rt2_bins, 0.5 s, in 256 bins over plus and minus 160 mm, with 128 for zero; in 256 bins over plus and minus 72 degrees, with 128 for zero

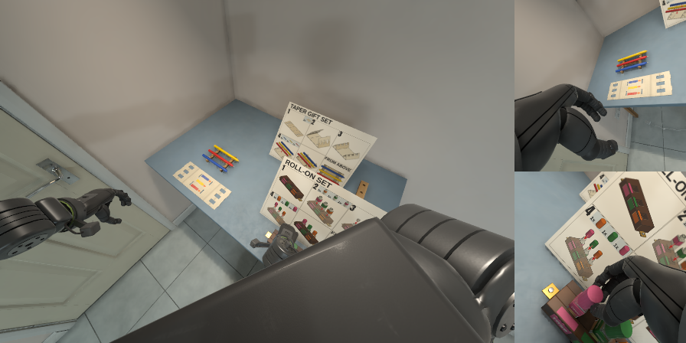R 238 -176 93, 0 0 -100, 64 -77 0, 9, tips 9 29 103, 21 55 105, 5 46 102, -9 36 47, -18 35 42. L 422 241 320, 0 0 -100, -94 34 0, 36, tips 13 -15 104, 20 -63 105, 6 -63 105, -8 -34 55, -18 -32 50. Base. Camera 117 -28 759, 53 -22 -82, -38 -92 0

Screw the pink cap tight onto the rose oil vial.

0 128 128 128 128 128 142 206 117 109 136 131 141 133 128 135 130 128 128 128 128 128 128 128 128 128 128 128 128 142 128 128 128 128 128 128 128 128 128 128 128 128 128 128 128 128 128 128
